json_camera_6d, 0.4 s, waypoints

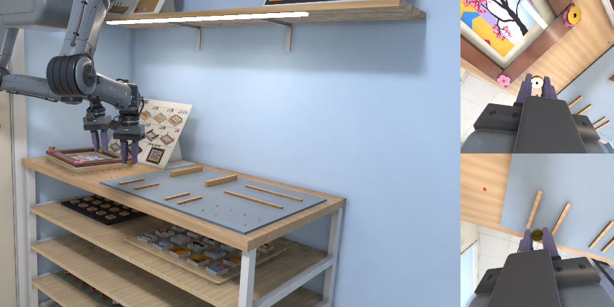R -342 22 1441, -3 98 22, 99 6 -13, 23. L -494 -23 1624, 6 97 24, 99 -3 -15, 23. Base. Camera 402, 6 -98 -18
{"right": {"position": [-0.342, 0.022, 1.441], "rotation": [0.145, -0.213, 0.966, 0.989, 0.062, -0.134], "gripper": 0.023}, "left": {"position": [-0.494, -0.023, 1.624], "rotation": [0.143, -0.248, 0.958, 0.988, -0.026, -0.154], "gripper": 0.023}, "base": [0.000, 0.000, 0.000]}

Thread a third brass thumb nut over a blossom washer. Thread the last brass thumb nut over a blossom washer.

{"right": {"position": [-0.423, 0.007, 1.498], "rotation": [-0.360, -0.214, 0.908, 0.931, -0.025, 0.364], "gripper": 0.000}, "left": {"position": [-0.530, -0.041, 1.716], "rotation": [0.038, -0.231, 0.972, 0.999, -0.018, -0.043], "gripper": 0.000}, "base": [0.000, 0.000, 0.000]}
